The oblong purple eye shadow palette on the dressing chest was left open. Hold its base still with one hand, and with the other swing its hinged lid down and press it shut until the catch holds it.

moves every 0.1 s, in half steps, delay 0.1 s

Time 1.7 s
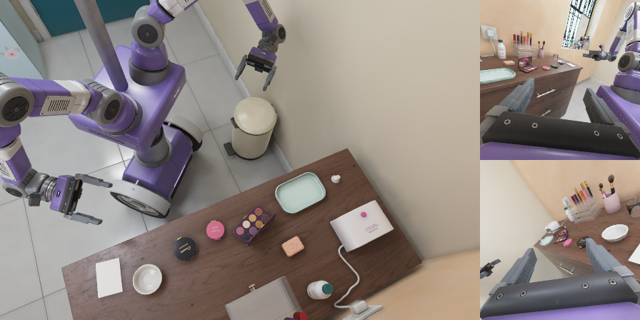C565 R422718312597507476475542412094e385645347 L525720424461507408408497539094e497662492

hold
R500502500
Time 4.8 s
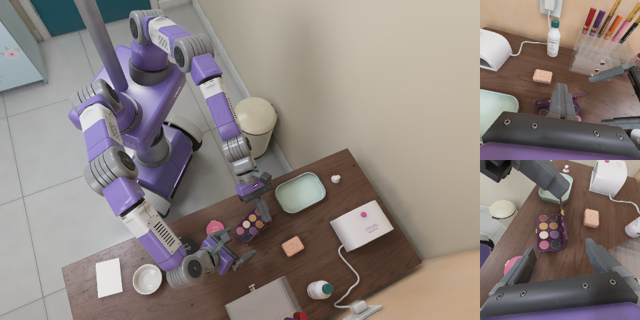C565 R517742292562566542571476433094e435680322 L537730306542553426413500450000e479676413

R511510510 L509504485
R519520520 L520510476
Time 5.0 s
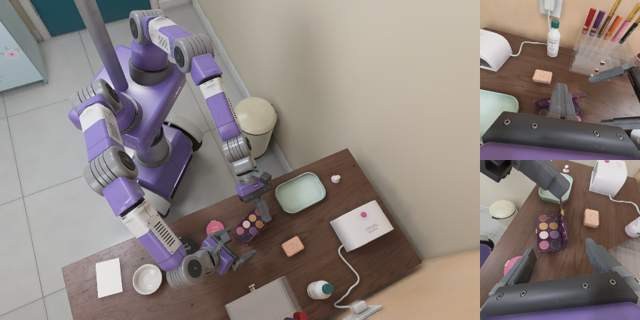C565 R518742292562566542570476433094e436680322 L537730305542552426413500450000e480679412

R525530527 L527520471
R525534527 L525528474
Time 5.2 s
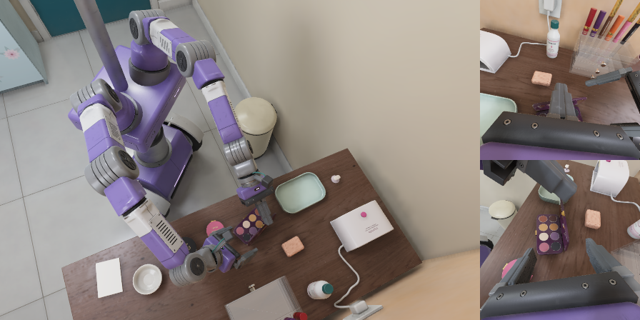C565 R520745294562566542570476433094e437681322 L539732302542553426413500450000e482686410

R518532517 L516532485
R511526510 L507528494
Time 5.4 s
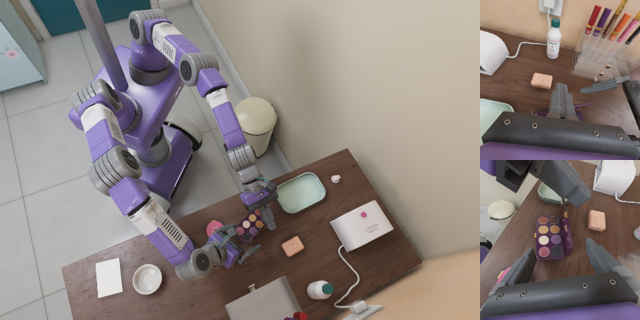C565 R523749297562566542571476433094e438682322 L542735300542553426413500450000e483693409

R504520506 L501520498
R501514503 L500514500
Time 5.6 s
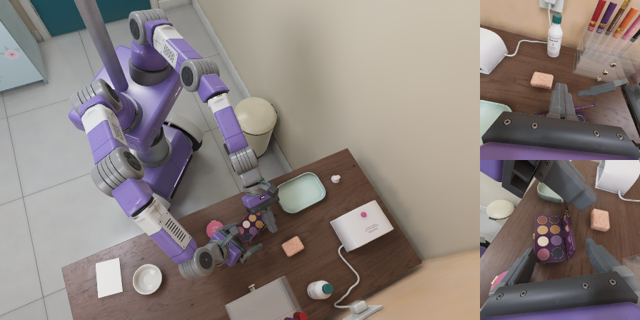C565 R524751298562566542570476433094e439683322 L542738300542553426413500450000e483695408

R500508500 L500508500
hold
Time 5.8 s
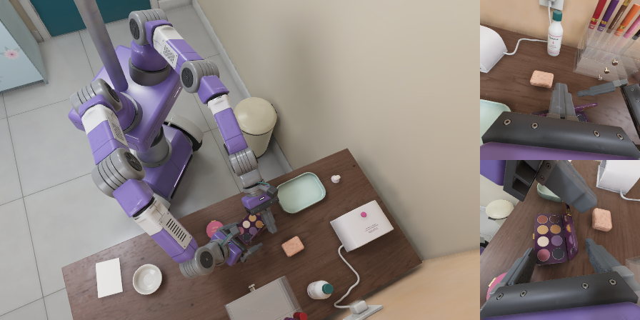C565 R524752298563565542570476433093e439684322 L542739300542553426413500450000e483696408

hold
L500500500
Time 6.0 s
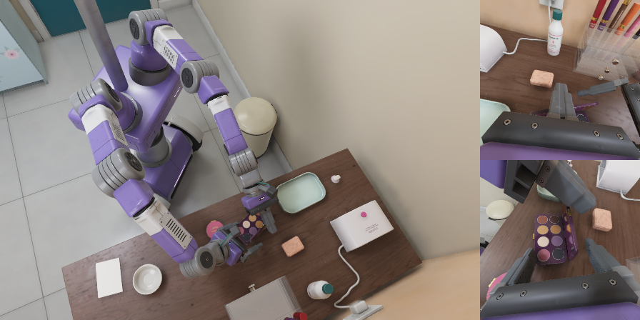C565 R524752298563565543570476433093e439684322 L542740300542552426413500450000e483696408

L490498506
L482498516502500501500
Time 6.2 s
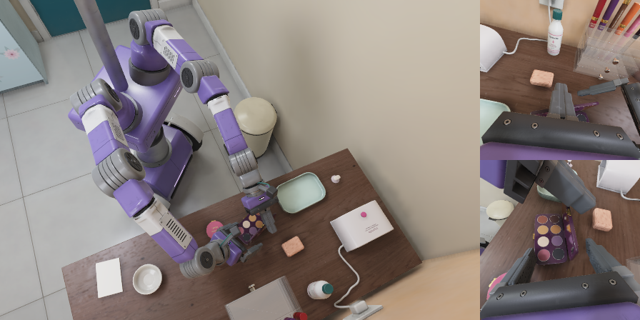C565 R524752298562565543570477433093e439684322 L541740300542552426413500450000e483693409

L474500523505502503500
L471504528507500503500
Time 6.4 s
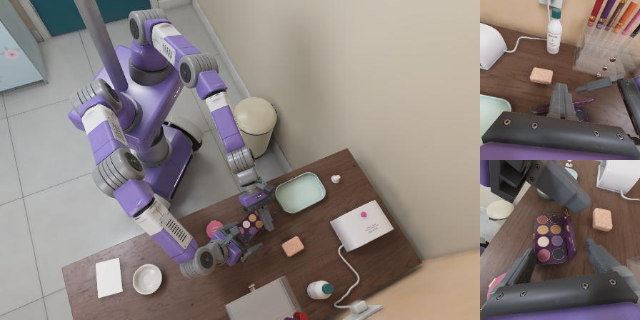C565 R524752298562565543570477433093e439684322 L539739303541554427413500451000e482687410

L471508528508500506500
L473514525508500506500
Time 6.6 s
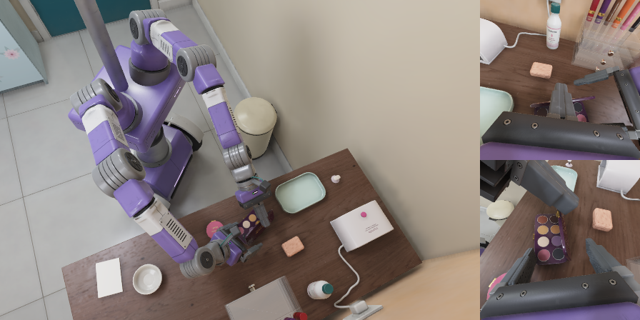C565 R524752298562565543570477433093e439684322 L535740306541557428413500451000e480681411

L476518524509500504500
L477522520509500504500
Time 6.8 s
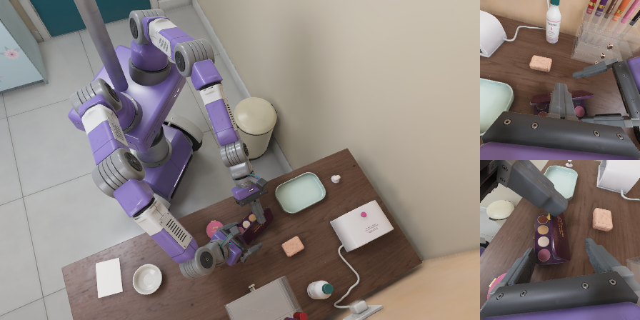C565 R524752299562565543570477433094e439684322 L533742309540559430413500451000e479678412

L479526517509500504500
L484526515506500505500
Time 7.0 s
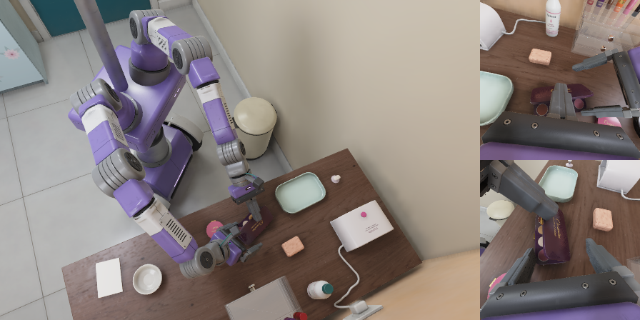C565 R524752299562565543571477433094e439684322 L530744311539562432413500451000e478677412

L488524512506500505500
L492522507505500503500
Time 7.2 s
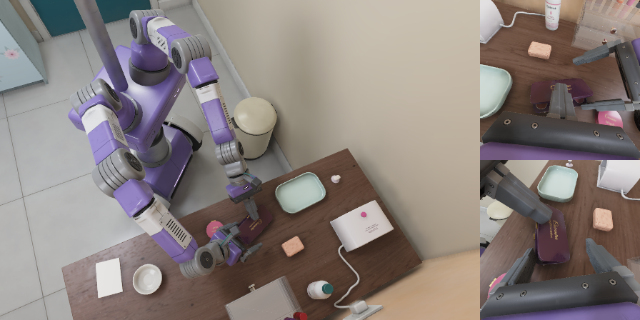C565 R524752299562565543571477433094e439684322 L529747312538564433413500451000e478676412

R501504498504500506500 L496514503504500502500
R499504502510500511500 L499506502
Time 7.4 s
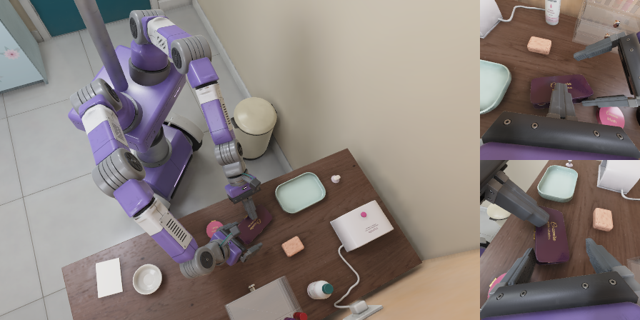C565 R524752298561566544571479433094e440685322 L528749313537565434413500451000e478677412

R498506514513500515500 L502504501
R493512523513500515496 L499506502
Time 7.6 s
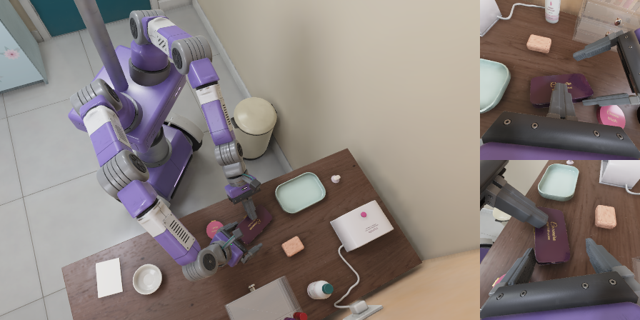C565 R524753300557567547572487432094e442686322 L528749313537566434413500451000e478677412

R495518520513500515500 L496508503
R500522513514500513500 L497508501
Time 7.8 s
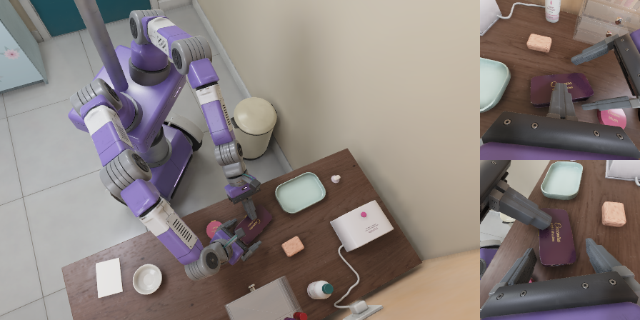C565 R523755302553568551572494431094e443688323 L528750313537566434413500451000e477677411

R503514508507500508500 L500506500
L500502500
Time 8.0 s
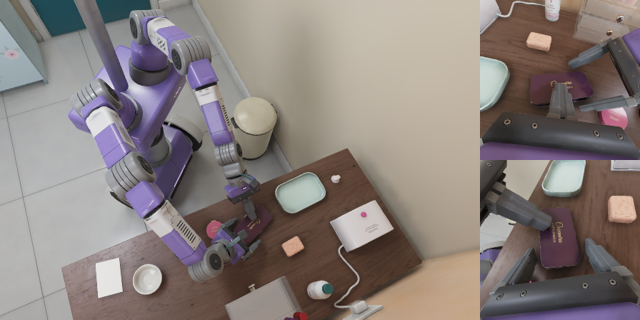C565 R523757303551568553573499431090e445691323 L528751313537566434413500451000e477677411

hold
R499500497500500500474
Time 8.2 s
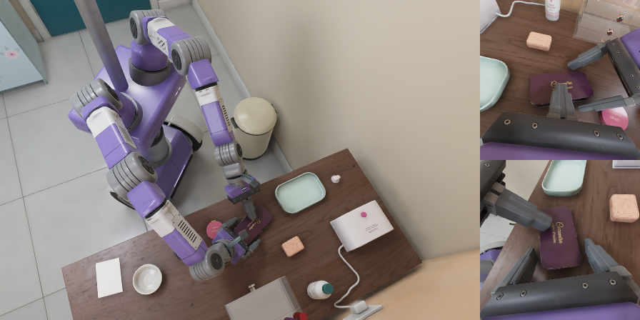C565 R523757303551568553573499431090e445690323 L528751313537566434413500451000e477677411

hold
hold
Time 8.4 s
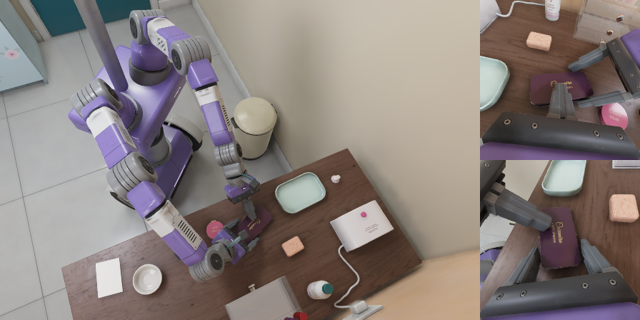C565 R523757303551568553573499431067e445691323 L528751313537566434413500451000e477677411

hold
hold
L497508501
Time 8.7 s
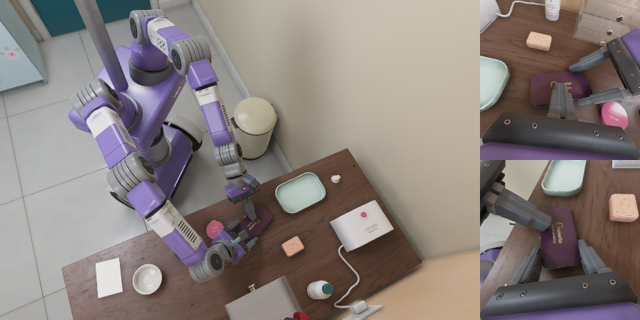C565 R523757303551568553573499431067e445691323 L528751313537566434413500451000e477677411

L496514503
L496516503
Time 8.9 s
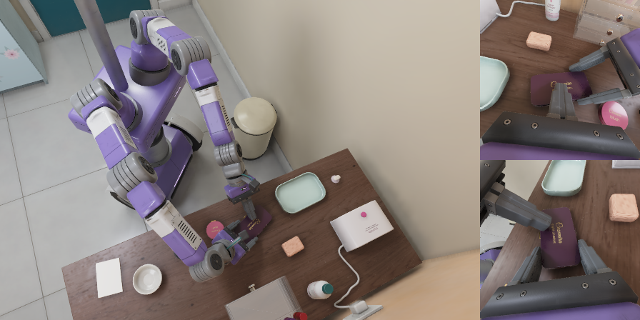C565 R523757303551568553573499431067e445691323 L528752313537566434413500451000e477677411

L499516502
L499520502
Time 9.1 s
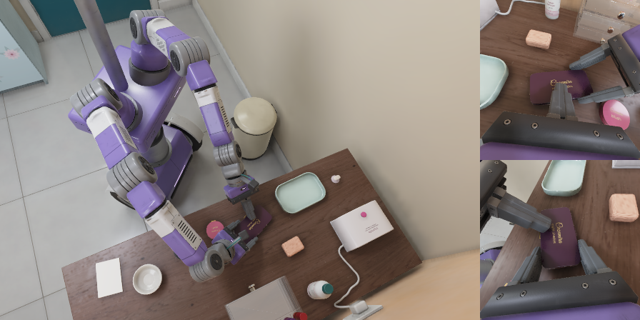C565 R523757303551568553573499431067e445691323 L527752313537565434413500451000e476677410

R500500500 L501522503
L501520503
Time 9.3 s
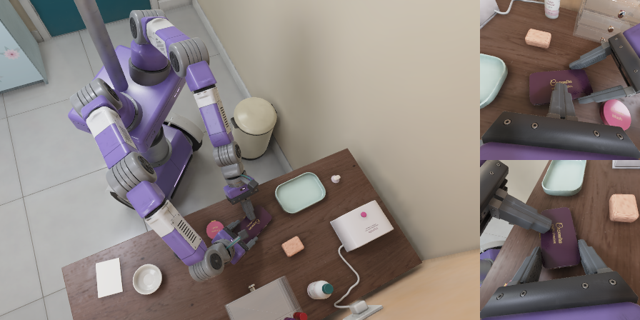C565 R523757303551568553573498431068e445690323 L527753313537565433413500451000e476678410

hold
hold
